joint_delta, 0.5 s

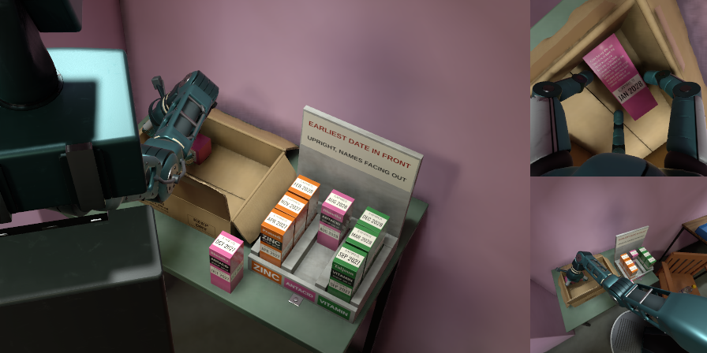R joints 28 35 53 41 -81 71, 596 -189 833, 27 -13 -95, -34 -94 3, 84, tips 0 -50 153, 44 25 153, -44 25 152. Torso joints 722. Camera -524 -100 2002, 63 -17 -76, -22 -98 3

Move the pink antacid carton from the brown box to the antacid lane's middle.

R501506461504525477498t500502500i498499500m502499500
